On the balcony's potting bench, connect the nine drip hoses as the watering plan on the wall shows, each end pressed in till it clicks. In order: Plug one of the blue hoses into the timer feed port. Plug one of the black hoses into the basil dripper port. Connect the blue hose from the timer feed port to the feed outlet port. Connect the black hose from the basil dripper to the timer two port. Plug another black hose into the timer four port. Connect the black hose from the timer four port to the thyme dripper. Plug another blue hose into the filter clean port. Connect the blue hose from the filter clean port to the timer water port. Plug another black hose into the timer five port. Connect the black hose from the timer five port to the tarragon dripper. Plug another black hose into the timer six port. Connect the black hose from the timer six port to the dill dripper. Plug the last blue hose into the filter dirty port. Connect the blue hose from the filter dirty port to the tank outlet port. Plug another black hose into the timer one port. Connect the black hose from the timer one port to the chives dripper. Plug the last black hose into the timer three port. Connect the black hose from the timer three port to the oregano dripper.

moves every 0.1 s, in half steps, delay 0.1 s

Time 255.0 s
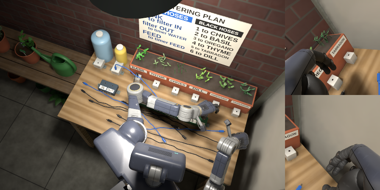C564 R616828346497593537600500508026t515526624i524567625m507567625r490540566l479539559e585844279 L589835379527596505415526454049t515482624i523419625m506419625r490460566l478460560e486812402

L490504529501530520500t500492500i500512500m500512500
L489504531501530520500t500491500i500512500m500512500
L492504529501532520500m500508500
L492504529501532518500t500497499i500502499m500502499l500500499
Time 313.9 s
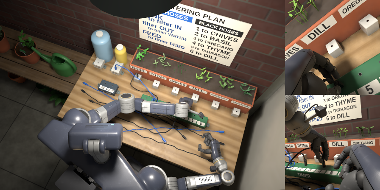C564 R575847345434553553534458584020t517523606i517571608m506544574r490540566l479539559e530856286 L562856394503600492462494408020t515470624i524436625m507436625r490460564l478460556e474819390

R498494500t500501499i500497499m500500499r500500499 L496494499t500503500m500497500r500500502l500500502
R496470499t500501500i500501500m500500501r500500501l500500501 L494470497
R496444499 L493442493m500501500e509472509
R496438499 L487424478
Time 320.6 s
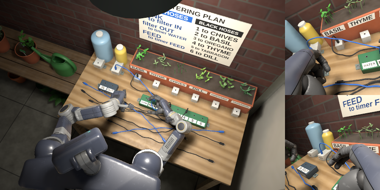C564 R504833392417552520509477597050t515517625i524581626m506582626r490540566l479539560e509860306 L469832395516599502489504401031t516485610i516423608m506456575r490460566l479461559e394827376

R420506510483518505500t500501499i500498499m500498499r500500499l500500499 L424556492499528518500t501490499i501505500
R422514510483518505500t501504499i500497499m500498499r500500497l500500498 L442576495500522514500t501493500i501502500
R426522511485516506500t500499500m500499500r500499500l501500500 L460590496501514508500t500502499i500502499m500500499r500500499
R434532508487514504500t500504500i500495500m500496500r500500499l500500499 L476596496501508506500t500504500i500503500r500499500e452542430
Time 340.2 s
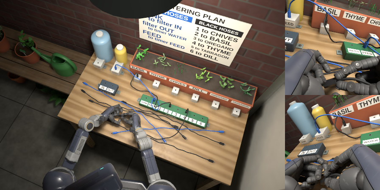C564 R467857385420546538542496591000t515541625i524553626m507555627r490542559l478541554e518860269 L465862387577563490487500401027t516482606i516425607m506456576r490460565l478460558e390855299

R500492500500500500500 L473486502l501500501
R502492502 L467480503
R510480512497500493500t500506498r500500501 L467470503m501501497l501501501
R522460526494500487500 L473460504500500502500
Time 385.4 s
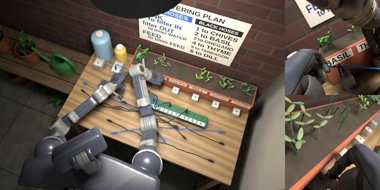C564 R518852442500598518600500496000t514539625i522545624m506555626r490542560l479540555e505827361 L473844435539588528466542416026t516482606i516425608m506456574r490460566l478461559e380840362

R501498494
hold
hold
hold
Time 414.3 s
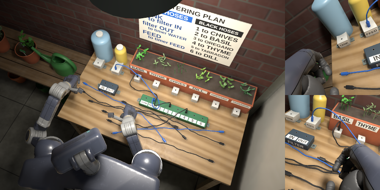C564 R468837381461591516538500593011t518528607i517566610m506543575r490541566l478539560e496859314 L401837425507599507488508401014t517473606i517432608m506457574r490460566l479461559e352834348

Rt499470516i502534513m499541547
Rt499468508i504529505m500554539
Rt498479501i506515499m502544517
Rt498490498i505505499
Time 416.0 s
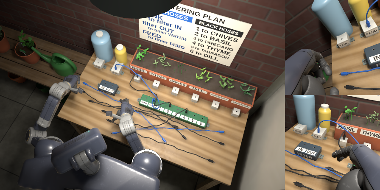C564 R461828384452585522536496593096t515487623i524606624m507606625r490541566l478539560e498857321 L401837425507599507488508401014t517473606i517432608m506457574r490460566l479461559e352834348

R471448508514494512500e531480551
R473450504514494512500e539476552
R478458501513492508500e549472552
R482470497510492503500e557466549
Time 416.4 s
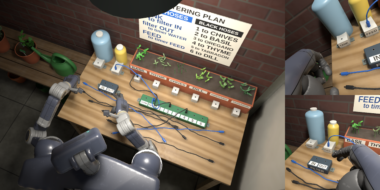C564 R454817386443577529533489594096t515487623i524606624m507606625r490541566l479539560e504852332 L401837425507599507488508401014t517473606i517432608m506457574r490460566l479461559e352834348

R486484496506494501500e566462544
R493500493500496498500e571460537
R503516490497496493500e577456528
R514530490493498491500e580454518
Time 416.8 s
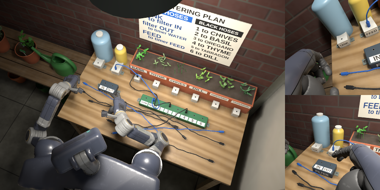C564 R452815386443577529529486595096t515487623i524606624m507606625r490541566l479539560e517844343 L401837425507599507488508401014t517473606i517432608m506457574r490460566l479461559e352834348

R522540491489502490500e577454510
R528548490486506488500e572454505
R536552489484508487500e567454498
R540550488484508487500e560460491
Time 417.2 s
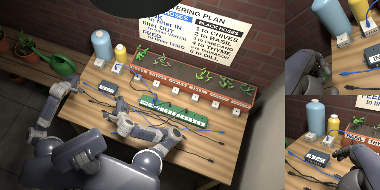C564 R457825384451584523530492595096t515487623i524606624m507606625r490541566l479539560e534834346 L401836425507599507488508401014t517473606i517432608m506457574r490460566l479461559e352834348

R539546486485508490500e550464489
R534540487487508490500e540470490
R530530490489508492500e529476492
R521520493493506495500e519484495
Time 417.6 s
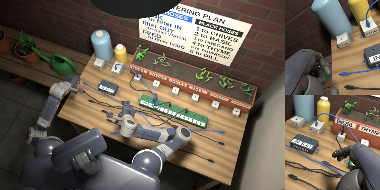C564 R466836381459590516537500593096t515487623i524606624m507606625r490541566l479539560e547825343 L401836425507599507488508401014t517473606i517432608m506457574r490460566l479461559e352834348

R511510496e510492498
R503502496
hold
hold
hold
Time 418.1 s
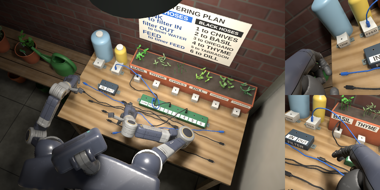C564 R468837381460590516538500593096t515487623i524606624m507606625r490541566l479539560e549824343 L401837424507599507488508401014t517473606i517432608m506457574r490460566l479461559e352834348

R496500501501500506500t500512501i500494501m500493500 L523498481500506502500t500499500i500501500
R491500507504500513500t500517501i500488501m500488500 L548498463497512504500t500498500i500502499m500500498r500500498l500500499
R486500510507500519500t500515501i500486501m500488500 L566498449497514506500t500499500i500501500m500500499r500500499l499500500e511494518
R484500514511498522500t500513500i500489500m500488500 L574498442495516505500t500498499i500502499m500500498r500500498l500500499e514492524
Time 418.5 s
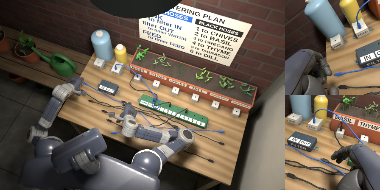C564 R466837382455587517538501593081t515501624i524596626m506597625r490541566l479539560e549826341 L408836420506600506483507402012t517472606i517434607m506456573r490460566l479461559e353835349

R484500514511498524500t500513500i500489500m500488500 L576502441495518505500t500499500i500501500m500500501r500500501l500500501e520496527
R484502514509500524500t500512500i500489500m500488500 L576510443495518505500i500502500m500500501r499500500l501500500e524500526
R482502513511500524500t500512500i500489500m500488500 L571528448497516506500t500499500m500500499r500500498l500500498e526510514
R482504513510500526500t500510500i500488500m500488500 L562548453497514504500i500501500m500500501r500500501l501500500e525522498
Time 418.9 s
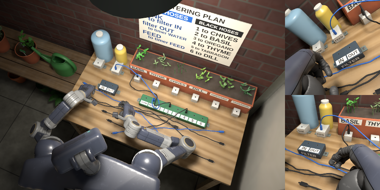C564 R461837387438575523536501593049t515517624i524580626m506581625r490541566l479539560e551833329 L427840406501600502468502405010t517471606i518435607m506457573r490460565l479461559e359834355

R481508515508500526500t500508500i500488500m500488500 L544566464498510502500t501500500r500500501l500500501e516534474
R481514515509498524500t500501500i500498500m500499500 L526580478498506502500
R480522513511498524500t500505499i500497499m500497499r500500498l501500497 L514584488
R482528511509500522500t500499500i500498500m500499500r500500501l501500500 L507582493500502500500i500499500
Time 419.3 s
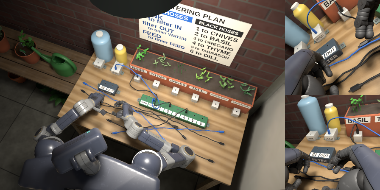C564 R457839390426562526535502594034t515523624i524572626m506573625r490541566l479539560e550838321 L434854401500600500463500407010t518471606i518436607m506457574r490460566l479461559e361841350

R487530508505500517500t500503499i500495499m500496499r499500500l500500499 L503568494500502500500
R491530505504500511500t500500501i500498500m500498500r500500501l500500502 L501550496e497514465
R496518501503500507500t500502500m500499500l500500501 L500528498
Rt500506499i500498500m500498500r500500498l500500498
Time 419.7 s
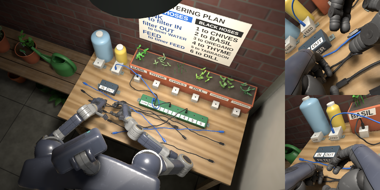C564 R454846392419552529535502594029t515525624i524568625m506569625r490540566l479539560e547844310 L434868400500600500462500407010t518471606i518435607m506457574r490460566l479461560e362847338

Rt500501500i500499500m500500501r500500501l501500500
Rt500498500i500501500m500499500r500500501l500500501
hold
Ri500501500
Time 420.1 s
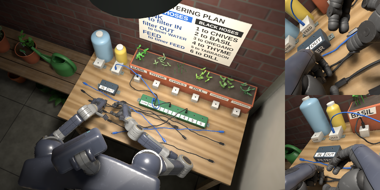C564 R454846392419551529535502594027t515526624i524568625m506569625r490540566l479539560e547844310 L434868400500600500462500407010t518471606i518435607m506457574r490460566l479461559e362847338

L498500500
L496500499
hold
hold
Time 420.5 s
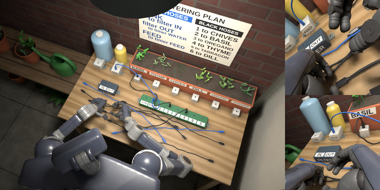C564 R454846392419552529535502594029t515525624i524568625m506568625r490540566l479539560e547844310 L434868400500600500462500407010t518471606i518435607m506457574r490460566l479461560e362847338

hold
L502510498500502500500
L502524498500504498500
L502526498
L500522498
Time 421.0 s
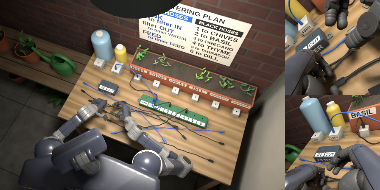C564 R454846392419552529535502594029t515525624i524568625m506568625r490540566l479539560e547844310 L434871400500600500461500408010t518471606i518435607m506457574r490460566l479461560e362848336

L500520498
L500518498
L500510498500502500500
hold
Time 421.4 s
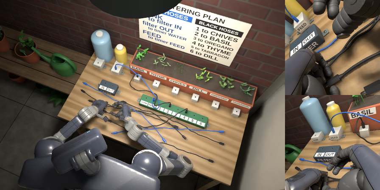C564 R454846392419552529535502594029t515525624i524568625m506568625r490540566l479539560e547844310 L435876400501600500461500408010t518471606i518435607m506457574r490460566l479461559e362849333

Li500501501
hold
Lt500496501i500504501
Li501505500
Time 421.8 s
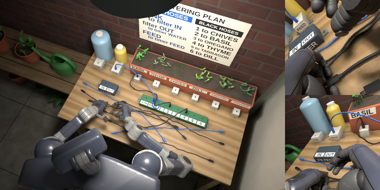C564 R454846392419552529535502594029t515525624i524568625m506568625r490540566l479539560e547844310 L434876400501600500460500408010t518471606i518435608m506457574r490460566l479461559e362849333

Lt500496500i501505500
Li501505500
Li500505500
Lt500498500
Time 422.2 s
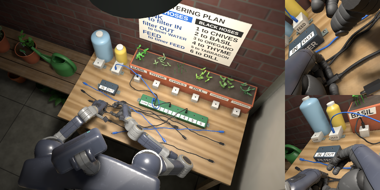C564 R454846392419552529535502594029t515525624i524568625m506568625r490540566l479539560e547844310 L434876400501600500460500408003t518466606i519441608m506457574r490460566l479461560e362849333

Lt500501499i500501499
Lt500499498i500502498m500500497r500500498l500500498
Lt500498498r500500497l501500497
Lt500497499i500503500m500500497
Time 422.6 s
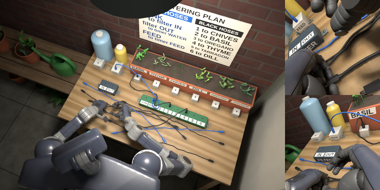C564 R454846392419552529535502594029t515525624i524568625m506568625r490540566l479539560e547844310 L434876400500600500460500408003t518467605i519442607m506457573r490460565l478461558e362849333

Lm500500497r500500497l501499497
Lm500500497r500500497
Lt500497499i500504499m500500497l500500498
R498500500 L500498498t500496498i501505498m500500497r500500497l500500498
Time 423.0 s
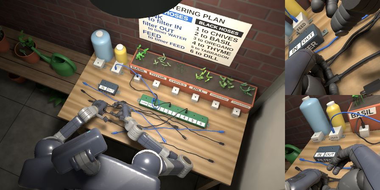C564 R454846392419552529535502594029t515525624i524568625m506568625r490540566l479539560e547844310 L434876400501600500460500408002t518466606i518443607m507457569r490460561l479460555e362849333

R494502501 L500484498499500496500t500494497i501506497m500500497l500499498
R490504502 L498468498495500491500t501493497i501506497m500500497r500499497l500499498
R487504504e490504513 L498464498491498480500i501507497m500500497l500499498
R485502504e490504513 L498468498488498472500m500499498
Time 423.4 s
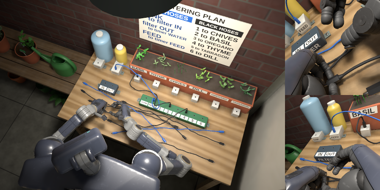C564 R452847393419552529535502594029t515525624i524568625m506568625r490540566l479539560e545845312 L435871400509600496461500408001t518466606i519443607m507456565r490459558l478459552e362848333

R485502504 L498472500487500468500m500499498r500499499l500499499
R487504504 L498476500487500468500
R488504502 L500482500486500470500e495504481
R488504502 L500490498488500472500r500499499e497504481
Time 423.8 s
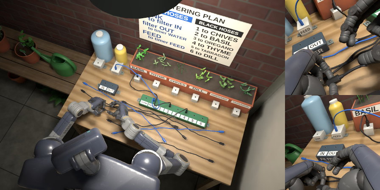C564 R449847394419552529535502594029t515525624i524568625m506568625r490540566l479539560e543846313 L435866400529595488461500408001t518466606i519444608m507455563r490459557l478458551e361849330

R487504504 L498492498488498472500
R487504504 L498494498488498472500
R487504504 L500494498488500472500
R488504502 L500496498488500474500
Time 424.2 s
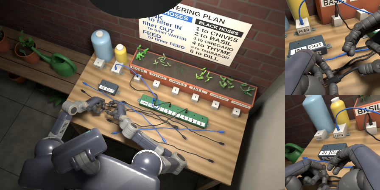C564 R446849395419552529535502594029t515525624i524568625m506568625r490540566l479539560e539848315 L436864400552583479462500408001t518466606i519444608m507455563r490458556l478458551e362851324

R488504502 L500496498488500474500
R489504504 L500496498490500472500
R487502504 L500496498491498476500
R488502502 L500496498491498482500
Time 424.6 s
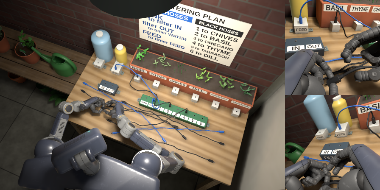C564 R443849397419552529535502594029t515525624i524568625m506568625r490540566l479539560e536850316 L436862399567569473462501407001t518466606i519444608m507455563r490458556l478458551e366853320

L500498498496500489500
R498500500
hold
hold
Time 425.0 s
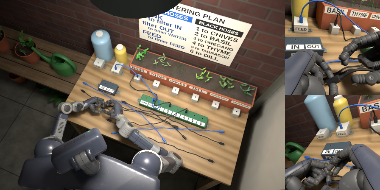C564 R442850397419552529535502594029t515525624i524568625m506568625r490540566l479539560e535850316 L437862399570565472462501407001t518466606i519444608m507455563r490458556l478458551e367854319

hold
hold
hold
L501500496
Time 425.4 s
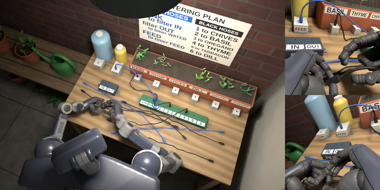C564 R442850397419552529535502594029t515525624i524568625m506568625r490540566l479539560e535850316 L437862399570565472462501407001t518466606i519444608m507455563r490458556l478458551e367854319

hold
hold
hold
hold
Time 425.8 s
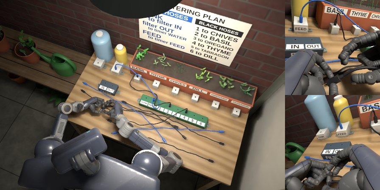C564 R442850397419552529535502594029t515525624i524568625m506568625r490540566l479539560e535850316 L437862399570566472462501407001t518466606i519444608m507455563r490458556l478458551e367854319

R500500498502500498500
R496510497503502496500t500501500
R492522497501504492500t500505500i500498500m500498500r500500499l500500499
R488526498501504492500t500500501i500501500m500501500r500499500e484508500
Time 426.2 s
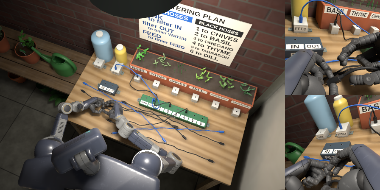C564 R441852397421553530536500593028t515525624i524568625m506568625r490540566l479539560e534851316 L437862399570566472462501407001t518466606i519444608m507455563r490458556l478458551e367854319

R490522498501502492500t500504500i500498500m500498500r500500499
R494512497t500501500i500497500m500498500r500500501l501500500
R500504498500502498500t500504499i500499500m500499500r499500500
Rt501508498i500497499m500497499r500500498l500500499 L502498498
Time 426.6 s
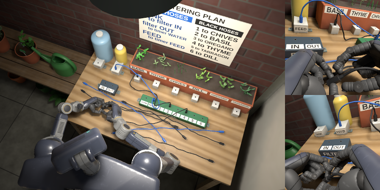C564 R439856397424556532537498593023t515529624i524566625m506566625r490540566l479539559e532852316 L437862399570566472462501407001t518466606i519444608m507455563r490458556l478458551e367854319

Rt500501500i500499500m500500501r499500500l500500501
Rt500504499i500497500m500498500r500500499l500500499
Rt499499501i500499501m500498501r500500501l500500501
Rt500501501i500496500m500495500
Rt500501501i500496500
